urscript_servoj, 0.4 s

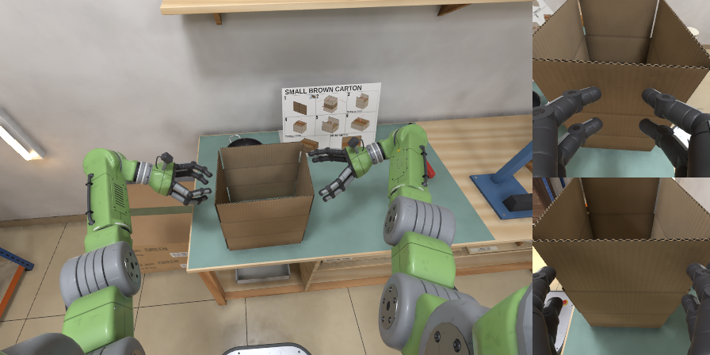R joints 24 29 38 19 115 -143 40, 582 -199 984, -3 88 -47, 100 3 0, 126, tips 18 -74 147, 18 74 147, -18 74 147, -18 -74 147. L joints 19 9 59 23 110 -133 41, 562 142 986, 3 -88 -47, -100 -4 0, 40, tips 18 28 146, 18 -28 147, -18 -28 147, -18 28 146. Torso joints 752. Base. Head -4 52. Camera 110 -5 1592, 61 -4 -79, -7 -100 0
servoj([0.4137, 0.5126, 0.6607, 0.3327, 2.0016, -2.5006, 0.7046]) # right
rq_move(0) # right
set_thumb([0.018, -0.074, 0.147]) # right
set_index([0.018, 0.074, 0.147]) # right
set_middle([-0.018, 0.074, 0.147]) # right
set_ring([-0.018, -0.074, 0.147]) # right
servoj([0.3384, 0.1513, 1.0253, 0.3978, 1.9212, -2.3245, 0.7122]) # left
rq_move(174) # left
set_thumb([0.018, 0.028, 0.146]) # left
set_index([0.018, -0.028, 0.147]) # left
set_middle([-0.018, -0.028, 0.147]) # left
set_ring([-0.018, 0.028, 0.146]) # left
set_torso([0.752])
set_base([0.000, 0.000, 0.0000])
set_head([-0.0683, 0.9054])

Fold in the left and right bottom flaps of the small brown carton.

servoj([0.2942, 0.3968, 0.7573, 0.4448, 1.8757, -2.4018, 0.7401]) # right
set_thumb([0.018, -0.073, 0.147]) # right
servoj([0.2136, 0.0053, 1.1161, 0.5421, 1.7431, -2.1630, 0.7465]) # left
set_middle([-0.018, -0.028, 0.146]) # left
set_ring([-0.018, 0.028, 0.147]) # left
set_base([0.000, 0.000, -0.0004])
